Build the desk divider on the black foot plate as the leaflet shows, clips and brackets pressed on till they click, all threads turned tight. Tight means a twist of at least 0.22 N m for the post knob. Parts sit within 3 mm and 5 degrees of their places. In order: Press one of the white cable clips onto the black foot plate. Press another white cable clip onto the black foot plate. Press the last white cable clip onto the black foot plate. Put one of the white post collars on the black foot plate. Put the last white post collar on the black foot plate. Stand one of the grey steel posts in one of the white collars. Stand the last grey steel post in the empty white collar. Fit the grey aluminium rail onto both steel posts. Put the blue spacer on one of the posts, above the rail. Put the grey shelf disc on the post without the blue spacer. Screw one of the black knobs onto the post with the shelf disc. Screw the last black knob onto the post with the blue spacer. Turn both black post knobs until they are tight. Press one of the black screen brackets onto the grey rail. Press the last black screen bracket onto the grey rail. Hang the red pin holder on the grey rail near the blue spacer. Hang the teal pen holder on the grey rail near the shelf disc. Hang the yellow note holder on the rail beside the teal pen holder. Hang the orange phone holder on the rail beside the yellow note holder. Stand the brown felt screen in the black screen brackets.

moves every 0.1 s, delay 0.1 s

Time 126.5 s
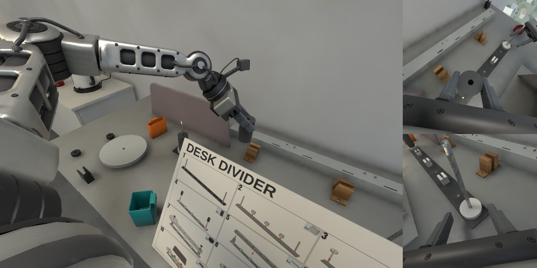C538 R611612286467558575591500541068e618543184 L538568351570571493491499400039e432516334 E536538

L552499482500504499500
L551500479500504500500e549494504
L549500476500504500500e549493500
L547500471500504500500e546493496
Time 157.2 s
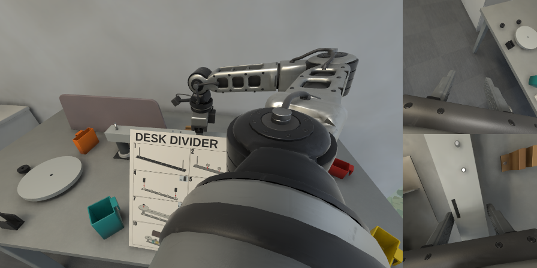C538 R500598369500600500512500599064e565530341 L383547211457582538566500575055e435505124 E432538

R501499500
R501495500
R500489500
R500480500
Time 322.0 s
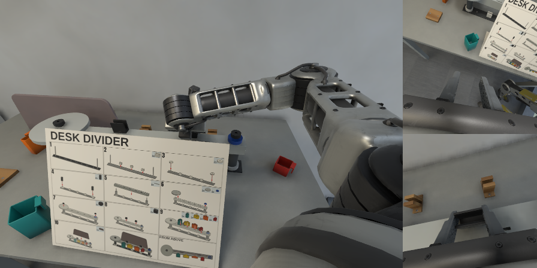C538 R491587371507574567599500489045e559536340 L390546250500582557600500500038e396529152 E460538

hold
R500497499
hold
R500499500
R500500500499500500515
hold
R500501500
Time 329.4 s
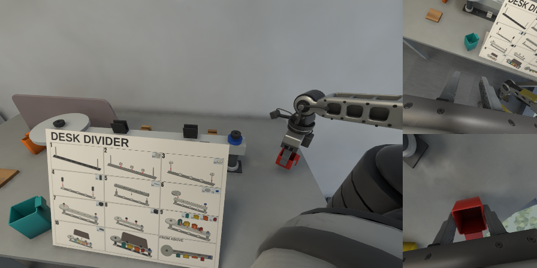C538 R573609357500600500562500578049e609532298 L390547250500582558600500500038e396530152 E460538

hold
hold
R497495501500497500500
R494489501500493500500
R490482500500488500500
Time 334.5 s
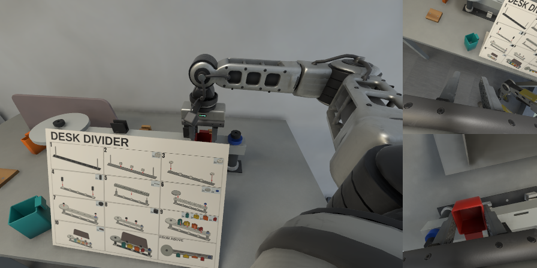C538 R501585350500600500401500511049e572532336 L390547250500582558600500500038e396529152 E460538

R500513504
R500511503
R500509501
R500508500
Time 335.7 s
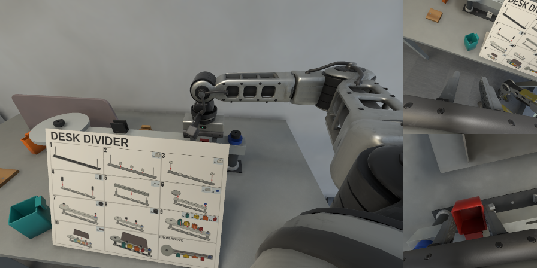C538 R502595351500600500401500511049e572535336 L390547250500582558600500500038e396529152 E460538

R500506500
R500504500
hold
hold
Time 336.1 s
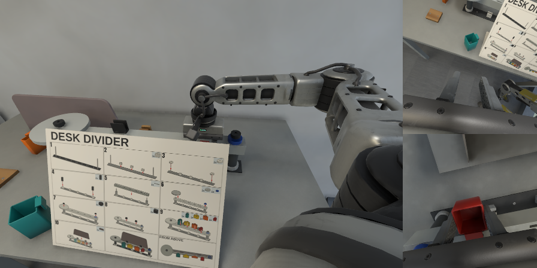C538 R502597352500600500401500511049e572536336 L390547250500582558600500500038e396529152 E460538

R500501500
R500500500500500500515
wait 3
R500499500
R500495500
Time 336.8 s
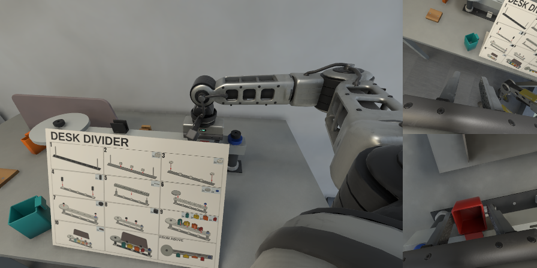C538 R502597351500600500401500511064e572536336 L390547250500582558600500500038e396529152 E460538

R500488500
R500479500
R500474500
R500477500
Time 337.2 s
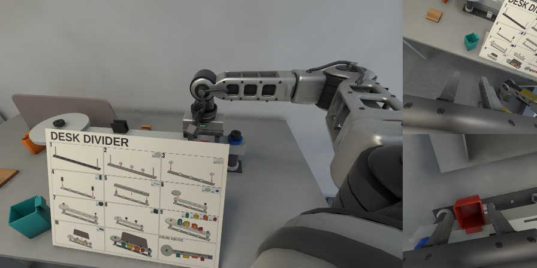C538 R502592351500600500401500511064e572534336 L390547250500582558600500500038e396529152 E460538

R500485500e499493501
R500493500
R500498500
hold
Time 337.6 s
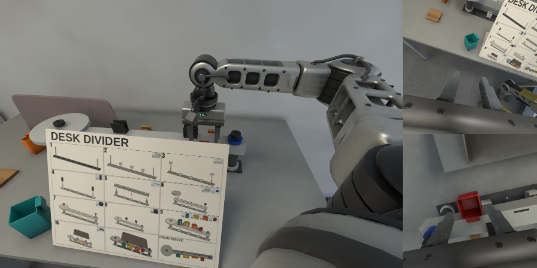C538 R502585352500600500401500511064e572532336 L390547250500582558600500500038e396529152 E460538

hold
L500503503499502500500
L500507508498504501500
L501512517495507501500
L501517523493510502540
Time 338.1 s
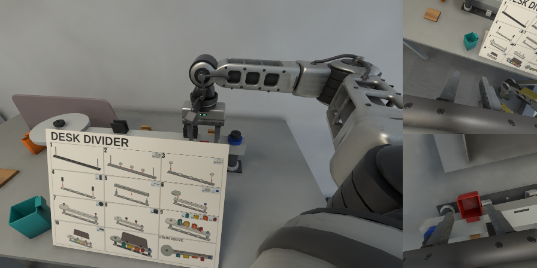C538 R502585352500600500401500511064e572532336 L390548251501583556600500497038e395529153 E460538

L501523529491513502540
L501525531491514502530
L500526533491515503500
L500525533491515503500
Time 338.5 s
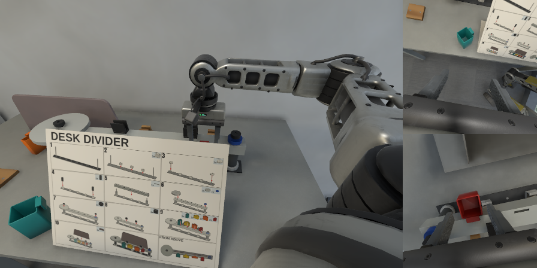C538 R502585351500600500401500511064e572532336 L390557263508589545598501479080e387523168 E460538

L500525533491515504500
L500526533491515504500
L499526533491515505500
L499525533491515505500
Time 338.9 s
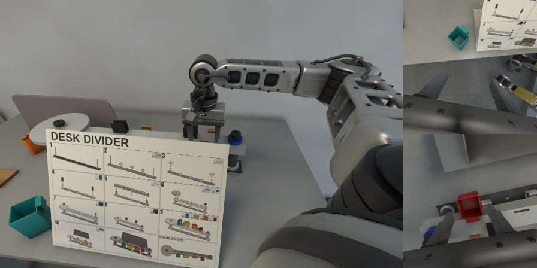C538 R502585351500600500401500511064e572532336 L390569278512595529590502457080e382520190 E460538

L499525533492515505500
L499525533493515506500
L498525532493515507500
L498524532493514507500
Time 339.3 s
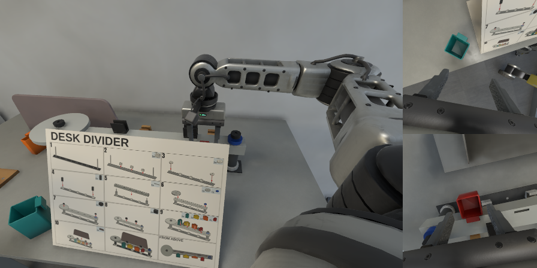C538 R502585351500600500401500511064e572532336 L390580292510599514577501437080e383522212 E460538

L498522530493513506500
L498519526494511505500
L499513519496508504500
L499508511498505503500
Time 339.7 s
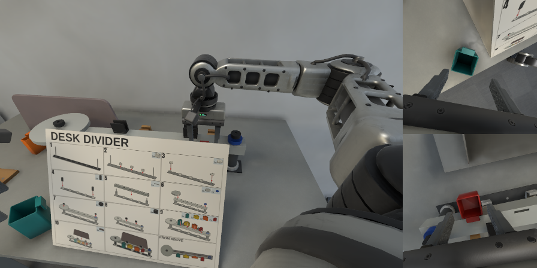C538 R502585351500600500401500511064e572532336 L389589305503600502563500423080e390526232 E460538

L499503505
hold
hold
L500504500500500500500
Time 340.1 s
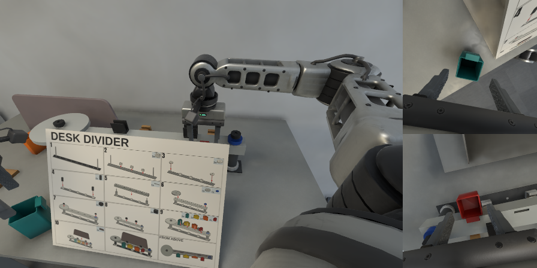C538 R502585351500600500401500511064e572532336 L389592308500600500560500420080e393527237 E460538

L499509501
L499517501
L499522501
L500522501
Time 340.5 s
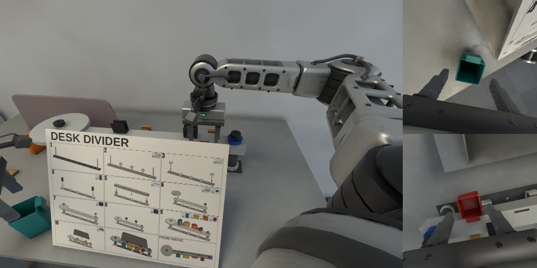C538 R502585351500600500401500511064e572532336 L388597308500600500560500420080e393529237 E460538

L500519501
L500516501
L500516500
L500513500
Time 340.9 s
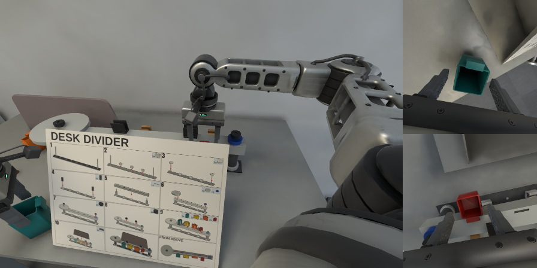C538 R502585351500600500401500511064e572532336 L388605309500600500560500420080e394533239 E460538

L500510500
L500505500
hold
hold
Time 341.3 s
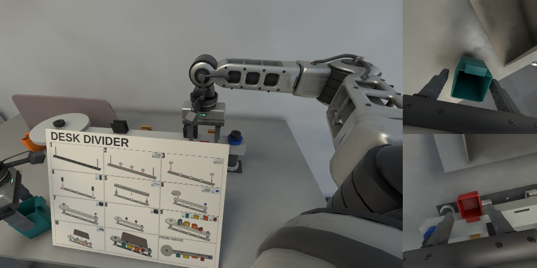C538 R502585351500600500401500511064e572532336 L388608309500600500560500420080e394536239 E460538

hold
hold
L500500500500500501475
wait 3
L500497500e500495500
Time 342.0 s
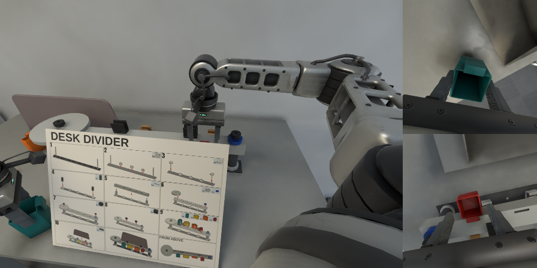C538 R502585351500600500401500511064e572532336 L388608309499600500560500420057e394535239 E460538

L500493500500500500496
L500487500
L500481499
L500478500
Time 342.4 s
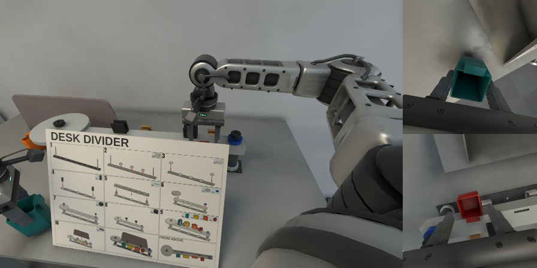C538 R502585351500600500401500511064e572532336 L388606309499600500560500420058e394533239 E460538

L500483500
L500491500
L500497500
hold
